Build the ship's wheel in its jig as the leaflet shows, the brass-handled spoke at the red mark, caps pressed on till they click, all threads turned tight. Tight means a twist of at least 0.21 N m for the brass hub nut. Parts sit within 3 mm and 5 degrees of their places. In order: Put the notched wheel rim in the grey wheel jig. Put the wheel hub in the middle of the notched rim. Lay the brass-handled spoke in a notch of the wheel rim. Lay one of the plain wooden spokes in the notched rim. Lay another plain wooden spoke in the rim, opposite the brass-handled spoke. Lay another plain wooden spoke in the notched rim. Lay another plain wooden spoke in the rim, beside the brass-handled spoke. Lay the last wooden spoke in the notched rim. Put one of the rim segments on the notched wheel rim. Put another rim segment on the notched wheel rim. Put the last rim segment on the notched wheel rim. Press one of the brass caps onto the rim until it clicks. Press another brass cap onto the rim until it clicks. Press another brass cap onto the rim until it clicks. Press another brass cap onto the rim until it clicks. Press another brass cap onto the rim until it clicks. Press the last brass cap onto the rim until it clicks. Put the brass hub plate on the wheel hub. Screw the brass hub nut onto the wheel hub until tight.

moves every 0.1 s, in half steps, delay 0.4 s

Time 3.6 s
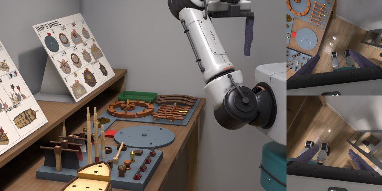C516 R661600642500600500597500526128e722535598 L567576639500600500597500526128e528526577

B532500500
B522500500
B511500500
B503500502
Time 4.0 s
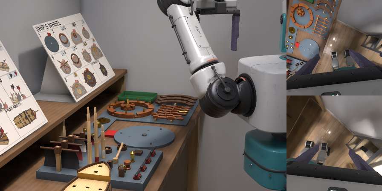C516 R656601661500600500597500526128e717535615 L562576659500600500597500526128e524526595

B501500508
B503500518
B506500528
B508500536
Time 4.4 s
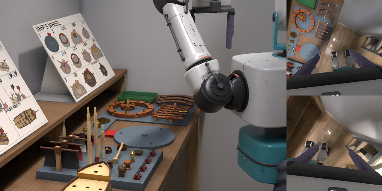C516 R653600669500600500597500526128e714535625 L560576666500600500597500526128e521527605

B509500544
R497500501 L498500499 B510501552
B511501559
B513501565
